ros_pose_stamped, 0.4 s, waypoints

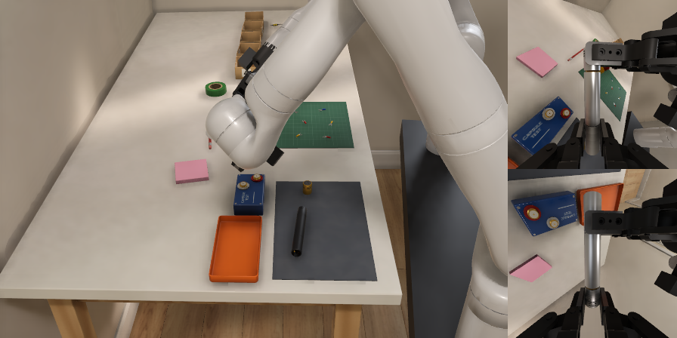R 543 -3 202, 57 58 -58, -13 76 64, 19. L 475 47 155, 7 -81 -58, -57 -51 65, 19. Camera 294 931 730, 18 -80 -58, -98 -19 -4
right_pose: {position: {x: 0.5430, y: -0.0025, z: 0.2015}, orientation: {x: 0.047, y: 0.887, z: 0.346, w: 0.303}}
right_gripper: {position: 0.0189}
left_pose: {position: {x: 0.4753, y: 0.0471, z: 0.1552}, orientation: {x: 0.852, y: -0.249, z: 0.167, w: 0.428}}
left_gripper: {position: 0.0187}

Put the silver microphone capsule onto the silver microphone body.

right_pose: {position: {x: 0.5418, y: -0.0012, z: 0.2043}, orientation: {x: 0.064, y: 0.903, z: 0.298, w: 0.302}}
right_gripper: {position: 0.0000}
left_pose: {position: {x: 0.4753, y: 0.0456, z: 0.1571}, orientation: {x: 0.871, y: -0.248, z: 0.179, w: 0.384}}
left_gripper: {position: 0.0004}
